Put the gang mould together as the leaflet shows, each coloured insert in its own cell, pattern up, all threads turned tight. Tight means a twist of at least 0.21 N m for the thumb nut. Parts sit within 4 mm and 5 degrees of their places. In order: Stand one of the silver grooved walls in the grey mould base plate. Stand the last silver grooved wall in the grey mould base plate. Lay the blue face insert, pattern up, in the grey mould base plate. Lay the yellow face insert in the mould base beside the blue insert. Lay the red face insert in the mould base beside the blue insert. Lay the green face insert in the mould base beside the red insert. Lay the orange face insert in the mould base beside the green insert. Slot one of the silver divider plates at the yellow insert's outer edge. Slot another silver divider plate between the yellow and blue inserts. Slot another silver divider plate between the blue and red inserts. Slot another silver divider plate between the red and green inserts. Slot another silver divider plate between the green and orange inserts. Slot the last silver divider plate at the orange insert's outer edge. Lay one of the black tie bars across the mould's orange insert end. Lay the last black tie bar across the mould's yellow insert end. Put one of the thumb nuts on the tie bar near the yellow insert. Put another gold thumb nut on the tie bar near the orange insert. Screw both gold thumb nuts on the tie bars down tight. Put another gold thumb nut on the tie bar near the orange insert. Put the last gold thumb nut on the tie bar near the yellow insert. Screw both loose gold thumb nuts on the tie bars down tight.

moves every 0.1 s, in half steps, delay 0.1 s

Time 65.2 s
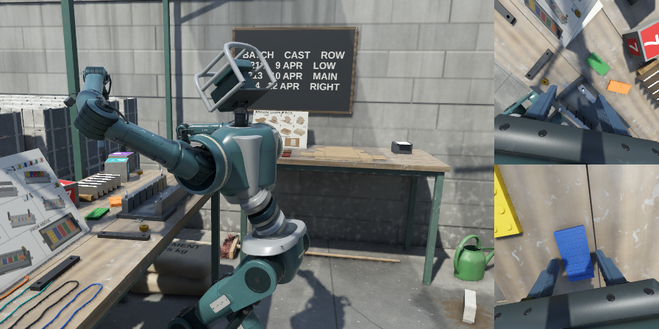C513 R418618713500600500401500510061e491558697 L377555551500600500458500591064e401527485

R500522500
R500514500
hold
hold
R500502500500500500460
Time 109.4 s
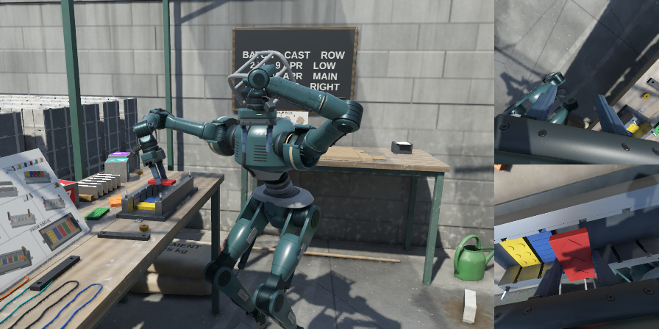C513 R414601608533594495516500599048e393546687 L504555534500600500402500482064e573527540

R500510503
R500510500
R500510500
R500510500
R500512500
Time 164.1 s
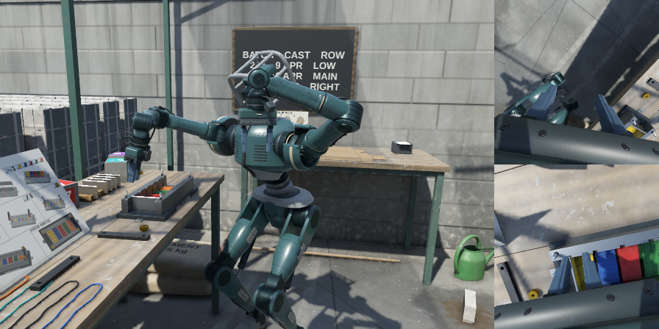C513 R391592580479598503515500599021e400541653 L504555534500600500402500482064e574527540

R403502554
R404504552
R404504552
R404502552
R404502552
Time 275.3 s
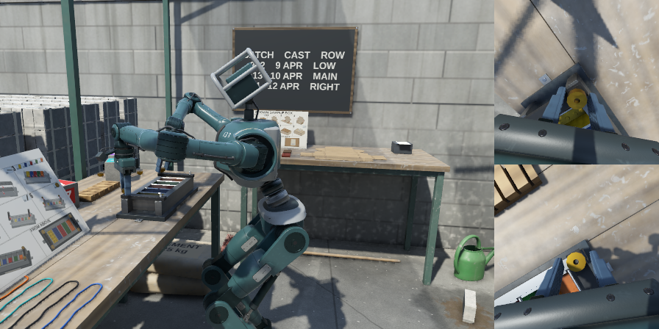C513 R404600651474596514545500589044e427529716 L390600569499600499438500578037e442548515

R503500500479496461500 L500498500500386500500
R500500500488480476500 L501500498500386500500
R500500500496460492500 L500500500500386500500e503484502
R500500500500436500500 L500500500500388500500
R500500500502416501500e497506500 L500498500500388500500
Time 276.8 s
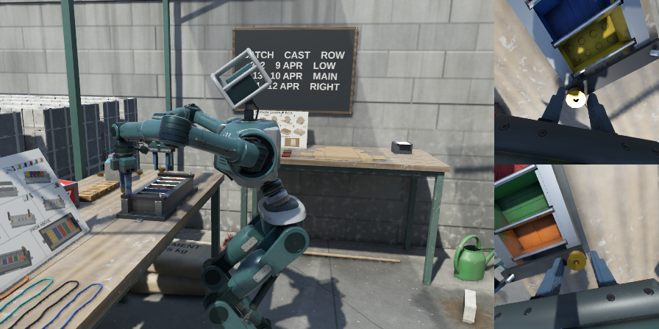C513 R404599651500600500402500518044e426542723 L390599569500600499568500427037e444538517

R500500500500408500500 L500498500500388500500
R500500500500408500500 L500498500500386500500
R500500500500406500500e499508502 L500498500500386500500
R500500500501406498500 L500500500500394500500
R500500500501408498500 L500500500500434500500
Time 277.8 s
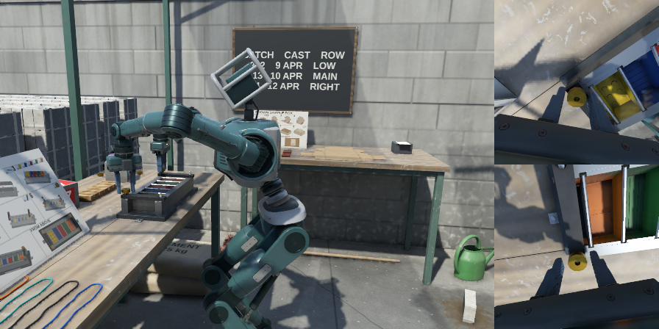C513 R404599651500600500501500400044e425547723 L390599569500600500585500552037e446531520

R500500500500408500500
R500500500500408500500e500502500
R500500500501408498500
R500500500501414498500
R500500500500446500500
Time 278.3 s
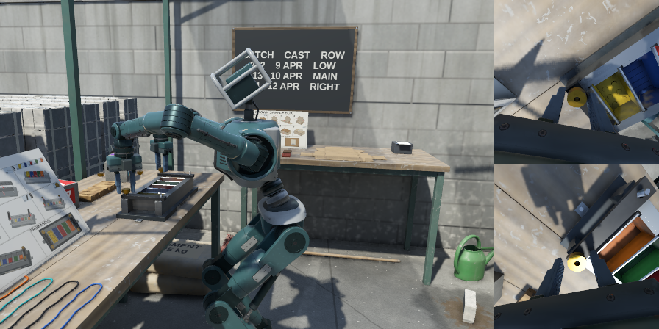C513 R404599651500600500583500444044e424550723 L390599569500600500585500552037e446531520

R499500502500482500500
hold
R500500500500500500500
R501500498500504500480 L500500500500504500487
R501502498500524500500 L500500500500524500500
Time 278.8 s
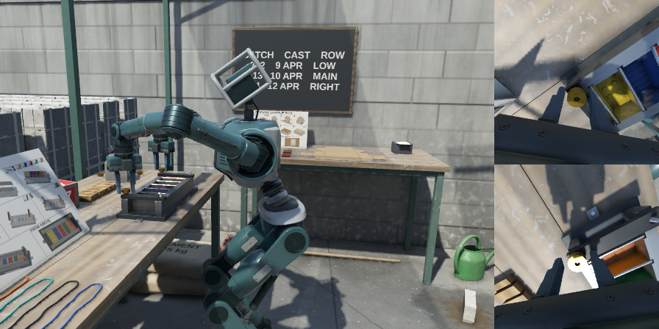C513 R404599651500600500590500457044e424550724 L390599569500600500585500552037e446531520

R501502498500550500500 L500500500500548500500
R501502498499578502500 L500500500500578500500
R500500500499602502500e503486500 L500500500500602500500e496512495
R498500499500612500500 L500500500500612500494
R498500499500614500495 L500500500500614500500
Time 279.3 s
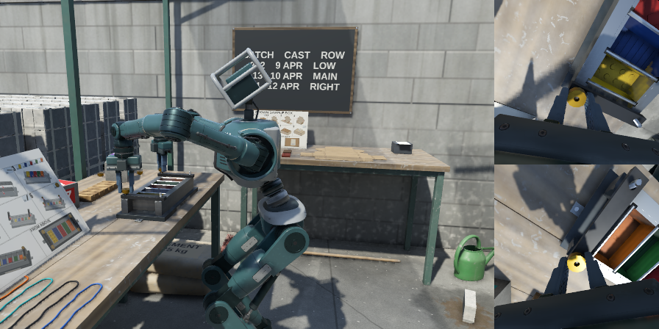C513 R404600651500600500554500416028e425549724 L390599569500600500600500499028e445534519

R498500499499612502500e504488501 L500500500500612500500
R498500499500614503500 L500500500501614498500
R500500500500616503500 L500500500500616500500
R499500502499614502500 L500500500500614500500e498510496
R499500502499612502500 L500500500500612500500
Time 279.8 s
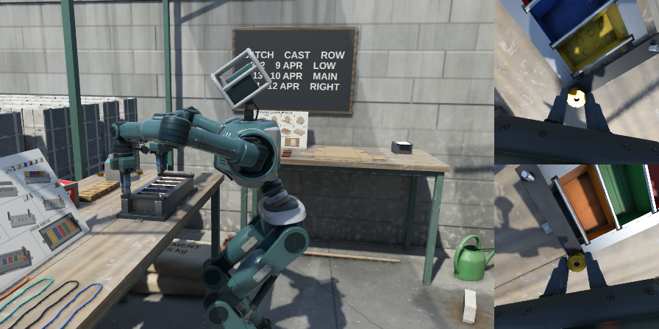C513 R404600651500600500451500413027e425546723 L390599569500600500546500411027e444539517

R499500502499612502500e506484499 L501500498500612500500
R499500502499614502500 L501500498501612498500
R500500503500614503500 L501500498501614498500
R500500503502614501500 L501500498501614498500e501508496
R502500501500614500500e504484498 L501500498501614498500
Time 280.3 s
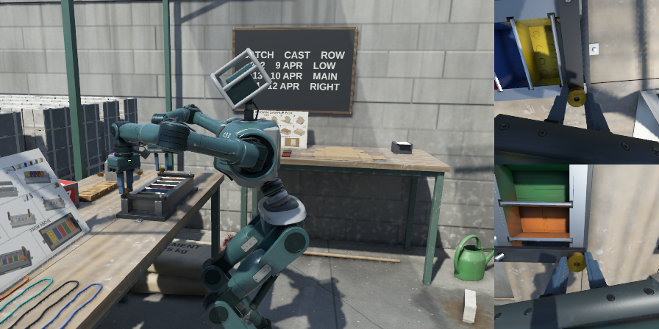C513 R404600651500600500400500501027e426543723 L390599569500600499445499417027e443543516

R502500501500614500500 L501500498501614498500
R502500501502616501500 L501500498501616498500
R503500502500614500500e507484498 L501500498501614498500
R504500501500614500500 L501500498501614498500
R504500501500612500500 L501500498501612498500
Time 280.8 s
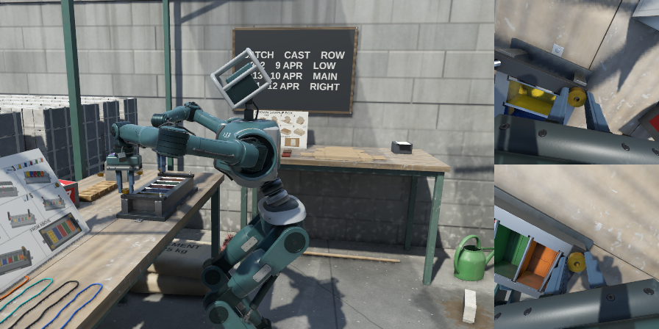C513 R404600651500600500454500589027e427539723 L390599569500600499400500510027e443546515

R503500500500608500500 L501500498501608498500e498506499
R503500500500582500500 L500500500500582500500
R503500500500554500500 L500500500500554500500
R504500498500540500500 L500500500500540500500
R504500498500536500500 L500500500500538500500
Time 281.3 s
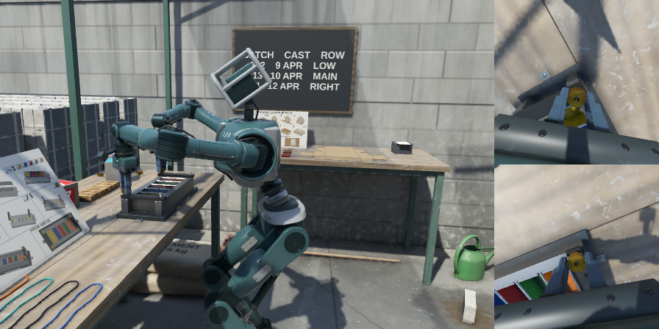C513 R403600651500600500535500594027e428536722 L390599569500600500441500581027e442548515

R504500498500536500500e502490497 L500500500500538500500
R504500498500542500500 L500500500500542500500
R504500498500570500500 L500500500501568498500
R504500498500598500500 L500500500501598498500
R502500497499610502500e508480493 L500500500502610501500e498504499
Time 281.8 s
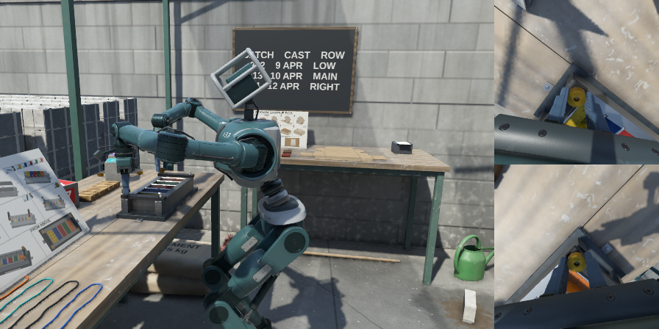C513 R404600651500600500573500568027e428534722 L390599569500600499483501598027e442550515

R502500497499606502500 L500500500502606501500
R502500497499566502500 L500500500500566500500
L500500500500524500500
hold
hold
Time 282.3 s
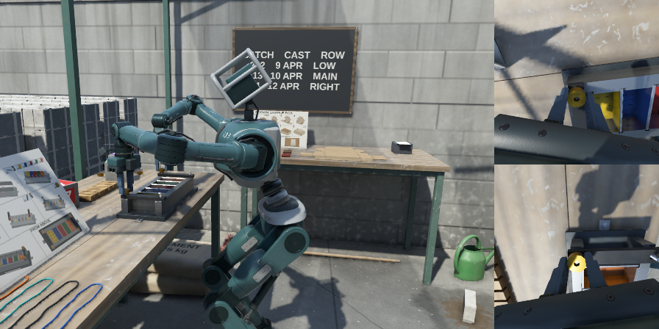C513 R404600651500600500600500504027e429531721 L390599569500600499551501586027e442551515

R500500500500500500500
hold
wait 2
R501500498500476500510 L500500500500476500510
R501500498500448500500 L500500500500448500500
R501500498498420499500 L500498500500420500500
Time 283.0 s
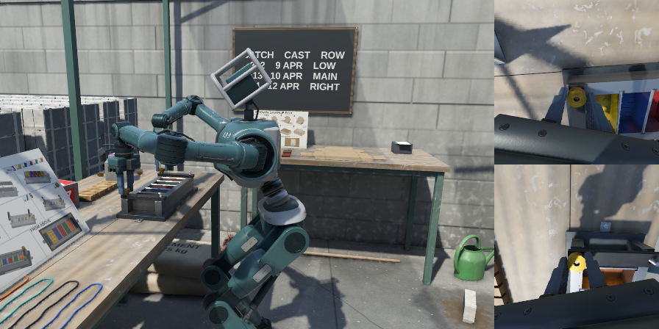C513 R404600651500600500599500516027e429531721 L390599569500600499540501592036e442551515

R501500498498396499500 L501498498500398500500
R501500498500386500500e495514504 L500500500500390500500e503488500
R500500500500386500500 L500500500500388500500
R500500500501386498500 L500500500500386500500
R499502502501386498500 L500500500500384500500
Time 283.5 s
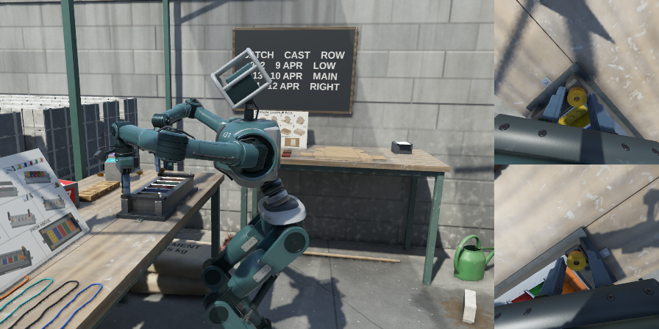C513 R404600651500600500531500595037e428537722 L390599569500600500438500579037e442548515

R498500499500388500500e498512503 L500500500500386500500
R500500500500388500500 L500500500500388500500e504484501
R500500500500386500500 L500500500500386500500
R500500500500386500500 L500500500500386500500
R500500500500386500500e497510500 L500500500498386499500
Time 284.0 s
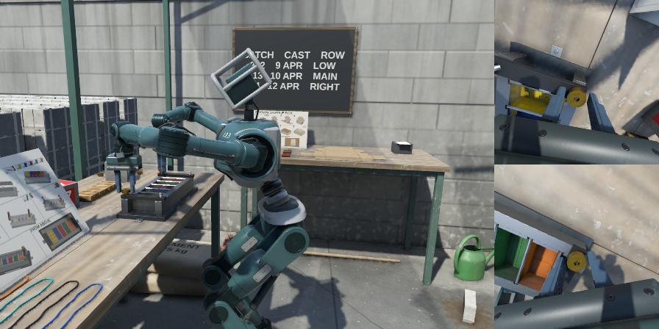C513 R404600651500600500440500580037e427540723 L390599569500600500400500494037e443546515

R500500500501386498500 L500500500498386499500
R500500500501386498500 L500500500500386500500
R500500500500386500500 L500500500500386500500e504486501
R500500500500386500500 L500500500500386500500
R500500500500386500500e499508502 L500500500500386500500
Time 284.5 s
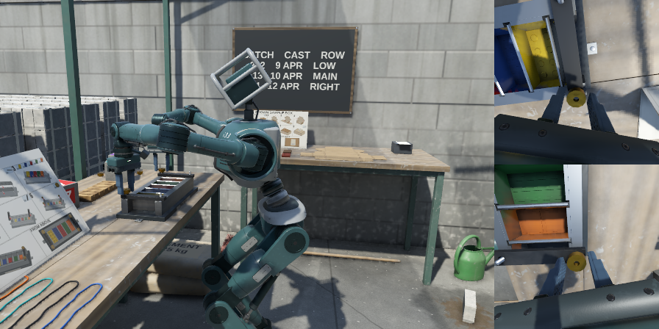C513 R404600651500600500401500485037e426544723 L390599569500600500458500409037e443543516

R500500500501388498500 L500500500498388499500
R500500500501386498500 L500500500498386499500e502480507
R500500500501386498500 L500500500500386500500
R500500500500386500500 L500500500500388500500
R500500500500386500500e499510502 L500500500498386499500
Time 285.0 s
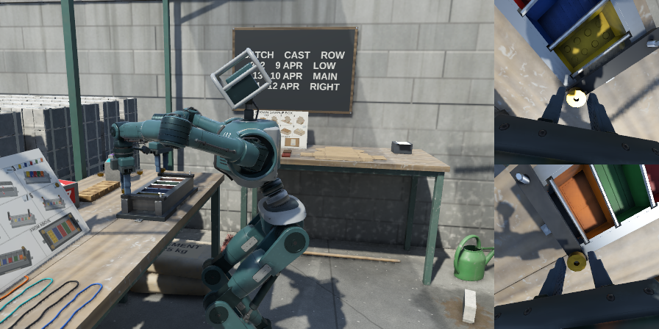C513 R404600651500600500466500406037e425547723 L390599569500600500560500420037e444539517

R499502502501386498500 L499498502498386499500
R500500500501386498500e500506500 L500500500498386499500e504478508
R500500500500386500500 L500500500500386500500
R500500500500388500500 L500500500500388500500
R500500500501394498500 L500500500500396500500
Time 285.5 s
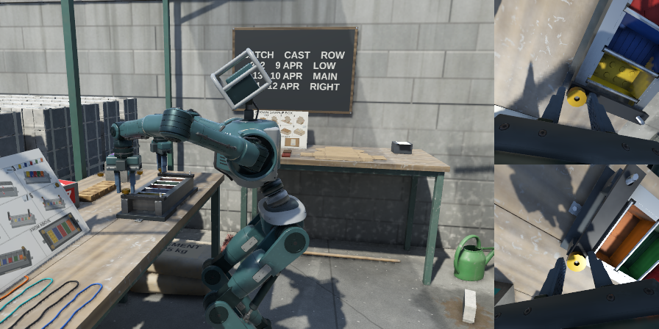C513 R404600651500600500574500433037e424550724 L390599569500600500597500525037e445533519

R500500500501434498500e500500503 L500500500498434499500
R500500500500476500500
hold
hold
R500500500500526500487 L500500500502524501487
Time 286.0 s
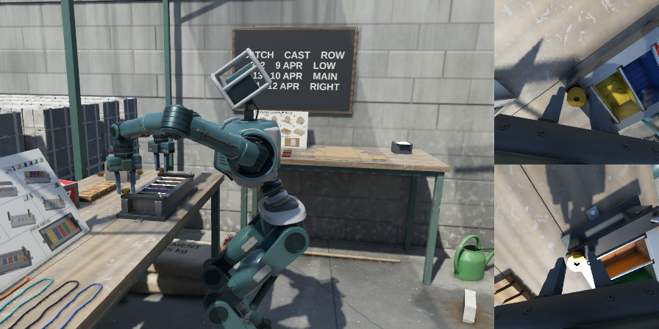C513 R404600651500600500591500458037e424550723 L390599569501600500586500551037e445532520

R500500500500552500500 L500500500502550501500
R500500500500580500500 L501500498500580500500
R499500502500602500493 L500500500500602500500
R499500502499612502500e504486501 L500500500502612501495e498514493
R499500502500614503500 L502500501502614501500
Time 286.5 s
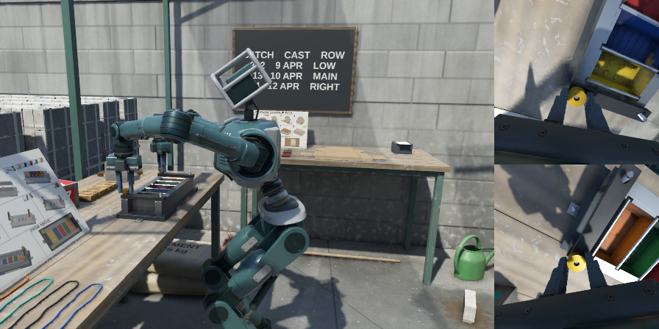C513 R404600651501600500544500410028e424550723 L390599569500600500599500488027e445535518

R499500502500614500500 L502500501500614500500
R499500502500614500500e503488500 L502500501500614500500
R499500502502614501500 L502500501502614501500
R499500502502614501500 L502500501502612501500
R502500501499614502500e506488502 L503500500502614501500
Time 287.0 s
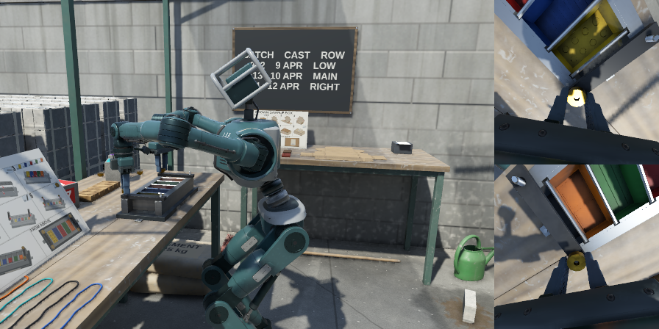C513 R404600651500600500442500418027e425546723 L390599569500600500536500407027e444539517

R502500501499614502500 L503500500502614501500
R502500501502614501500 L503500500500614500500e500510497
R500500500502612501500 L503500500500612500500
R500500500502614501500e502484497 L501500498500614500500
R500500500500614503500 L501500498500614500500
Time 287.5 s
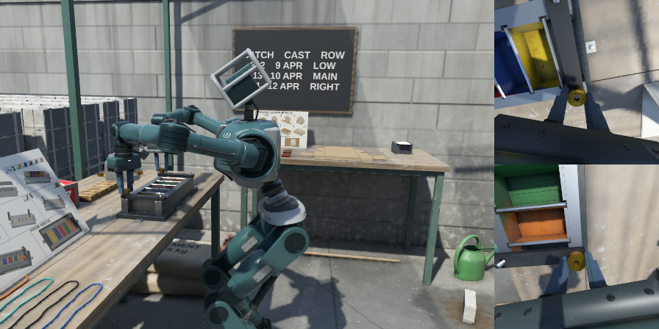C513 R404600651501600500402501522027e426543723 L390599569500600500428500431027e443544516

R500500500500614503500 L501500498500614500500
R500500500502614501500e504484498 L501500498500614500500
R500500500502616501500 L501500498502614501500
R500500500502614501500 L501500498502614501500e500508497
R500500500502612501500 L501500498500614500500
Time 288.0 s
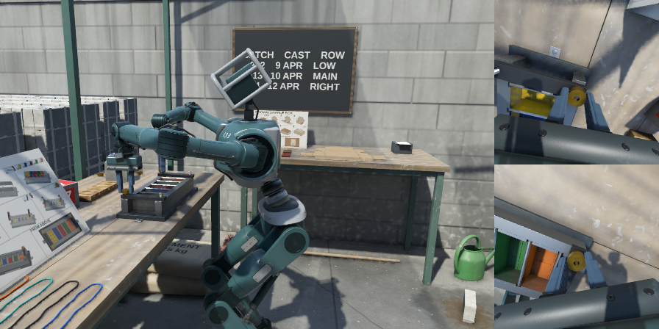C513 R404600651501600500464501593027e427540723 L390599569500600500402500520027e443547515

R499500502502614501500e505482496 L500500497500612500500
R499500502502616501500 L500500497500614500500
R499500502502614501500 L500500497500614500500e498508499
R499500502502614501500 L500500497502614501500
R499500502502614501500 L498500499502614501500
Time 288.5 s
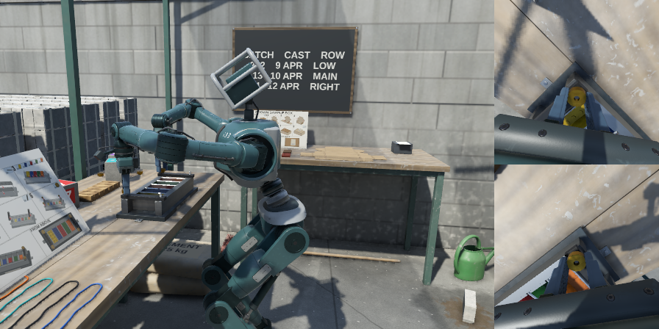C513 R404600651501600499564500577027e428536722 L390599569500600500471500596027e442549515

R499500502502614501500e508480493 L498500499502614501500e500504497
R500500503502606501500 L498500499502606501500
R500500503502566501500 L500500500502566501500
R500500503502524501500 L500500500500522500500
L500500500500504500500
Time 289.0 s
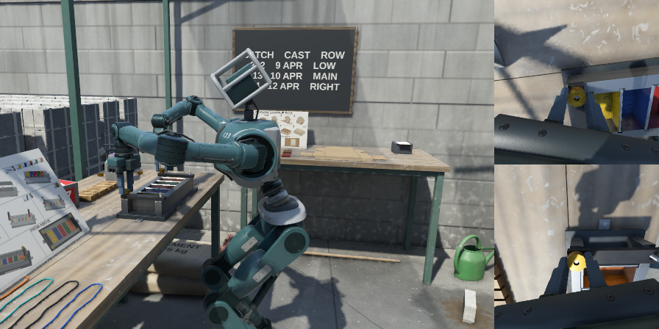C513 R404600651500600499600500504027e429532721 L390599569500600500551500586027e442551514

hold
R500500500500500500500
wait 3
R502500501502474501510 L500500500500476500510
R502500501500446500500 L500500500500448500500
R500500503501420498500 L500502500500420500500
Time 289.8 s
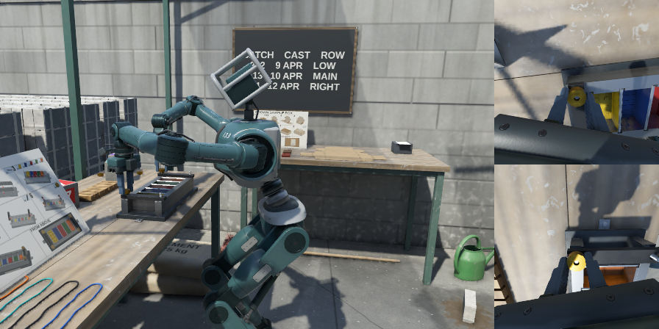C513 R404600651500600500599500511029e429532721 L390599569500600500545500589027e442551514

R499500502501400498500 L499500502500400500500
R497500500500390500500e496512502 L500500500498390499500
R497500500500386500500 L500500500498386499500e499488504
R500500500500386500500 L499500502500386500500
R500500500500386500500 L499500502500386500500
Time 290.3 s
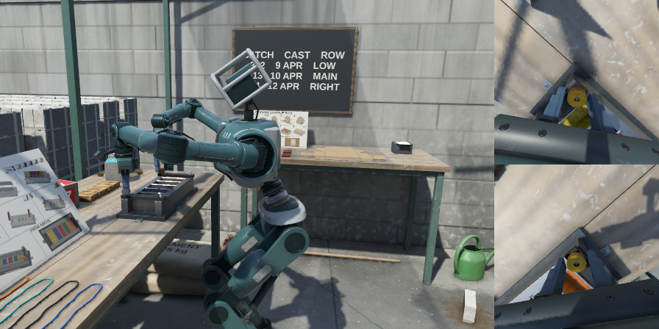C513 R404600651500600500552500586037e428536722 L390600569500600500456500590037e442550515

R500500500500384500500 L500500500500386500500e500488503
R500500500501386498500 L500500500500386500500
R500500500501386498500e496510499 L500498500500386500500
R500500500501386498500 L501500498500388500500
R500500500500386500500 L500500500500386500500e503484502
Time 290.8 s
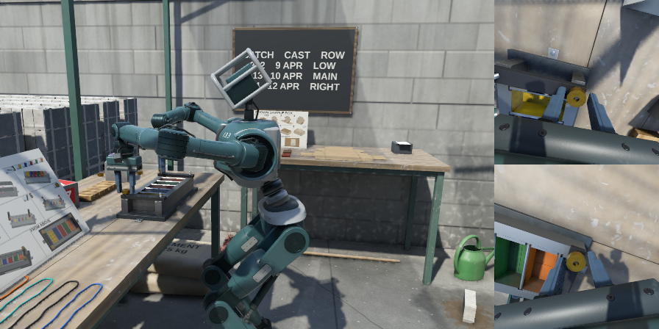C513 R404600651500600501449500586037e426540723 L390600569500600500400500505037e443547515

R500500500498386499500 L500500500500386500500
R500500500500386497500e498512503 L500500500500386500500
R500500500501386498500 L500500500500386500500
R500500500500386500500 L500500500500386500500
R500500500501388498500e497508500 L500500500500388500500
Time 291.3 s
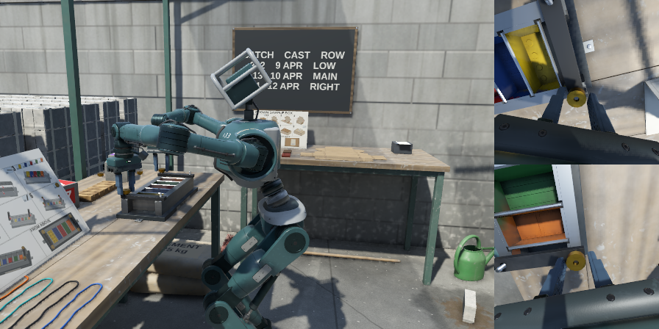C513 R404600651500600500400500496037e426544723 L390600569499600500449500414037e443543516

R500500500501386498500 L500500500500388500500
R500500500501386498500 L500498500501386498500e502480507
R500502500500386497500 L500500500500386497500
R500500500500386497500e499506502 L500500500498386499500
R500500500500386500500 L500500500500386500500
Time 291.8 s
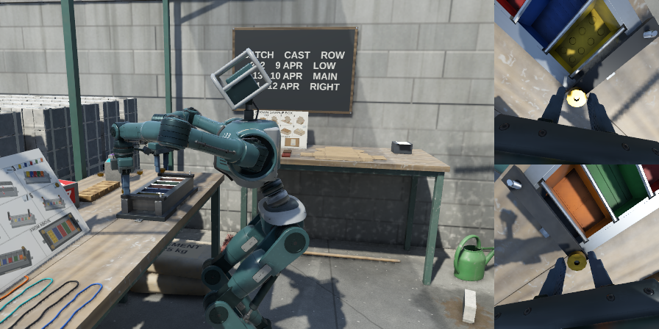C513 R404600651500600500466501406037e425548723 L390600569500600500559500419037e444539517

R500500500500386500500 L500498500500386500500
R500500500501386498500 L500500500500386500500
R500500500501386498500e497506498 L500500500500388500500
R500500500501386498500 L500500500500388500500
R500500500500394500500 L500500500498394499500e504478511
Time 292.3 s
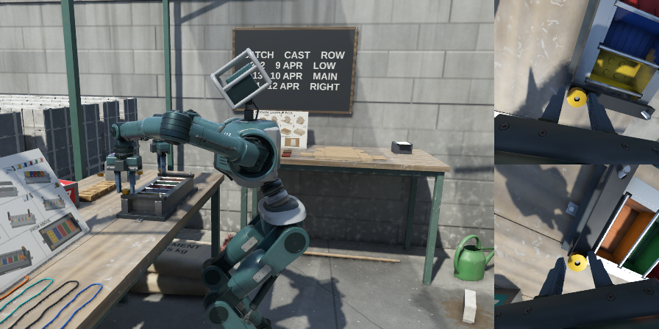C513 R404600651500600501558500419037e424550723 L390600569499600500600501502037e445536518

R500500500500434500500 L500500500500434500500
R500500500 L500500500500478500500
hold
R500500500500500500500
hold
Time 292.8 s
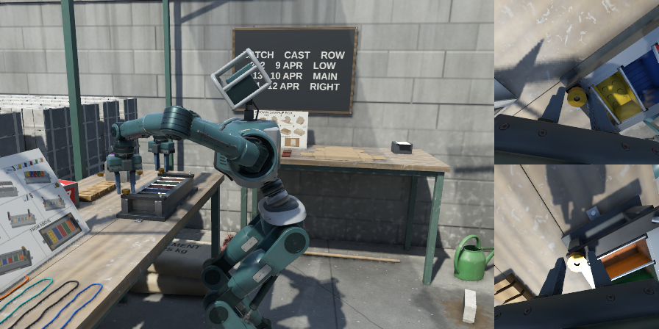C513 R404600651500600500590501457037e424551723 L390600569500600500586501551037e445533519

hold
R500500500500524500487 L502500501500524500487
R500500500500552500500e501490498 L502500501501552498500
R498500499500580500500 L500500500501580498500
R497500500499602502500 L502500501500602500500
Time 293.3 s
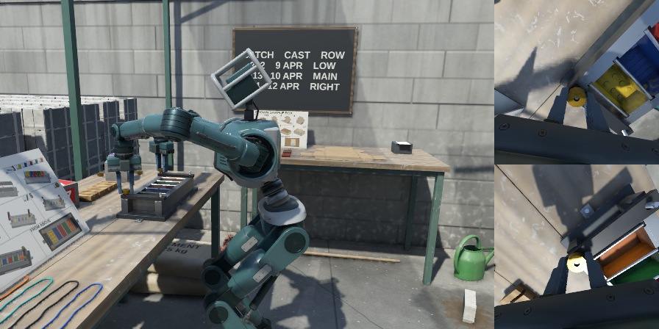C513 R404600651500600501576500436028e424550723 L390600569500600500596500526028e445534519

R497500500499612502495e503490500 L502500501502610501495
R497500500499614502500 L502500501502612501500
R496500502500616503500 L502500501500614500500
R496500502500614503500e503486500 L502500501500614500500e498512496
R496500502500616503500 L502500501500614500500
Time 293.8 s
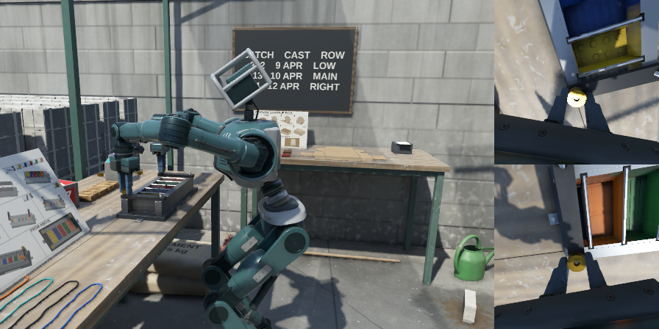C513 R404600651501600500483500401027e424548723 L390600569500600500572500430027e444539517

R496500502500616503500 L502500501500614500500
R498500503500616503500e504486498 L502500501502614501500
R498500503502614501500 L502500501502614501500
R498500503502614501500 L502500501501614498500
R498500503503608502500 L503500500501608498500e500508497
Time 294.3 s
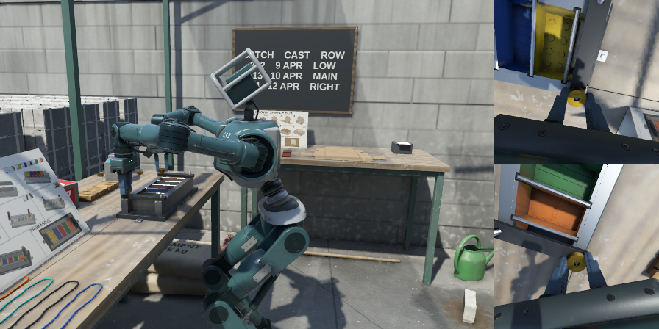C513 R404600651501600499405501468027e425545723 L390600569500600500472500404027e443543516

R498500503502582501500 L503500500500582500500
R498500503502556501500 L503500500500554500500
R498500503502542501500e503488500 L502500501500540500500
R498500503502538501500 L502500501500538500500
R498500503502538501500 L503500500501538498500
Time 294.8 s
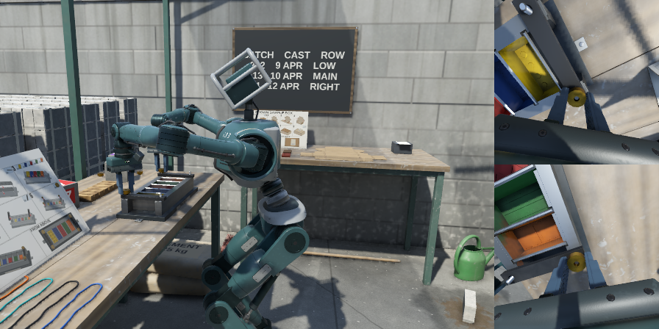C513 R404600651501600500406501533027e426543723 L390600569500600500419500442027e443545515

R499500504502544501500 L503500500501542498500
R500500503502570501500 L503500500500568500500
R500500503502598501500 L501500498500596500500
R500500503502612501500e505482496 L500500500500610500500
R500500503503614502500 L500500500500614500500
